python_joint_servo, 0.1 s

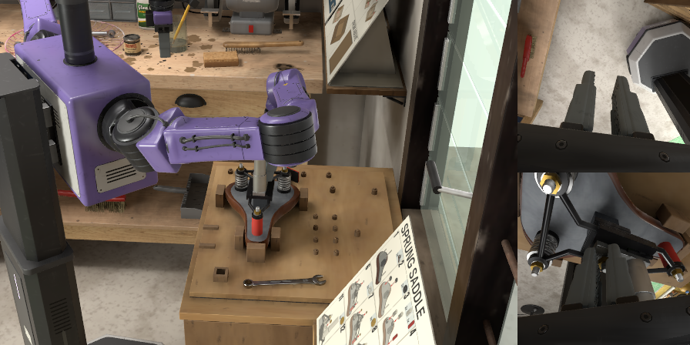R joints 117 58 61 122 80 101 30, 372 -207 938, -24 2 -97, -8 -100 0, 12. L joints 151 77 43 118 67 118 -28, 412 347 1036, 0 0 -100, -42 -91 0, 21. Torso joints 723. Base. Camera -404 -1330 1793, 47 70 -53, 83 -56 1
right.servo_j([2.048, 1.020, 1.057, 2.138, 1.404, 1.770, 0.531])
right.gripper.move(0.012)
left.servo_j([2.636, 1.345, 0.746, 2.066, 1.162, 2.062, -0.489])
left.gripper.move(0.021)
torso.move(0.723)
base.move(0.000, 0.000, 0.000)

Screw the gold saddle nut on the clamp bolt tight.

right.servo_j([2.046, 1.031, 1.059, 2.140, 1.402, 1.765, 0.589])
right.gripper.move(0.000)
left.servo_j([2.634, 1.343, 0.746, 2.064, 1.164, 2.061, -0.488])
